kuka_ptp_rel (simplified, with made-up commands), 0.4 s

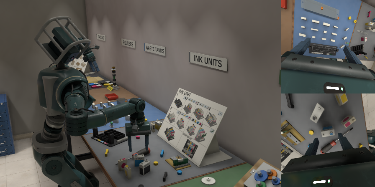R joints 105 107 -108 127 -95 90 129, 271 -438 89, 0 1 -100, -96 29 0, 64. L joints -1 85 47 121 108 -111 35, 316 387 319, 33 -16 -93, -2 -99 16, 110. Torso joints 370. Base. Camera -214 -1623 703, 38 89 -27, 91 -40 -4

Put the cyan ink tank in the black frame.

R: PTP_REL {A1 -0.31, A2 0.65, A3 0.05, A4 -0.29, A5 -0.14, A6 -0.32, A7 1.49}
